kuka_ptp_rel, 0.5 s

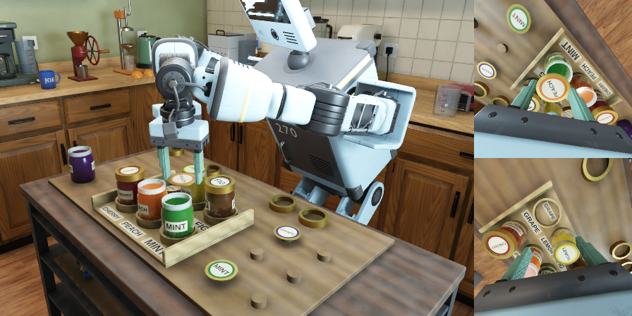R joints 144 4 -104 67 -63 89 161, 559 6 158, 0 0 -100, -98 20 0, 86. L joints 133 17 -87 50 98 -104 72, 644 166 168, -5 -3 -100, 59 -80 -1, 62. Torso joints 359. Base. Camera 1036 845 516, -58 -73 -37, -79 62 1

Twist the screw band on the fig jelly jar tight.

R: PTP_REL {A1 -0.01, A2 0.14, A3 0.00, A4 0.10, A5 -0.01, A6 -0.03, A7 -0.04}
L: PTP_REL {A1 0.01, A2 -0.16, A3 -0.02, A4 -0.17, A5 -0.02, A6 -0.02, A7 -0.01}
L: GRIP(53.6)
SET_base({forward 0.0, left 0.1, turn_left -2.38})
